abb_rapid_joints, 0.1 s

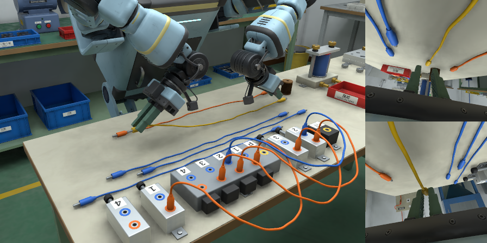R joints 150 25 -135 119 93 -100 -7, 428 -297 873, -1 -76 -65, 100 -1 0, 12. L joints 140 12 -128 107 99 -103 -2, 436 208 847, -3 76 -64, -100 -4 1, 22. Torso joints 340. Base. Camera 1092 -629 1274, -72 51 -47, 57 82 1
T_ROB_R: MoveAbsJ [149.8,24.6,-135.2,119.1,93.3,-99.7,-7.1], vmax, fine, tool0;
T_ROB_R: g_MoveTo 11.5;
T_ROB_L: MoveAbsJ [140.4,11.7,-127.6,107.0,99.1,-103.3,-2.1], vmax, fine, tool0;
T_ROB_L: g_MoveTo 22.5;
Set_torso [339.6];
Set_base [0.0,0.0,0.0];

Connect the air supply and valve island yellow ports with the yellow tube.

T_ROB_R: MoveAbsJ [149.8,24.5,-135.2,119.0,93.3,-99.7,-7.1], vmax, fine, tool0;
T_ROB_R: g_MoveTo 0.5;
T_ROB_L: MoveAbsJ [140.0,11.7,-127.7,107.0,98.7,-103.0,-2.0], vmax, fine, tool0;
Set_base [-0.1,0.1,0.0];
